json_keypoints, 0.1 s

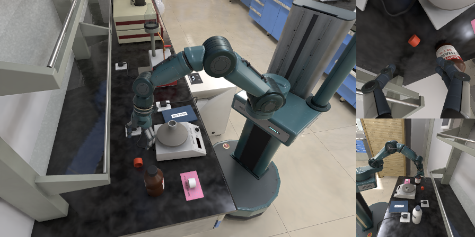R 578 -179 153, 28 6 -96, -36 93 -5, 73, tips 0 -44 122, 10 43 123, -10 43 123. Camera 760 265 765, -43 -52 -73, -77 63 1
{"arm": {"points": [543.9, -185.6, 268.2, 594.5, -221.8, 155.7, 561.3, -135.5, 151.1], "thumb": [0.0, -44.0, 122.0], "index": [9.7, 42.7, 123.4], "middle": [-9.7, 43.2, 123.4]}}

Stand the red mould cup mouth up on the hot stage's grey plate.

{"arm": {"points": [559.7, -176.3, 249.3, 615.1, -212.7, 138.9, 559.9, -138.3, 126.3], "thumb": [0.0, -44.8, 122.7], "index": [9.7, 43.0, 123.3], "middle": [-9.7, 43.5, 123.4]}}
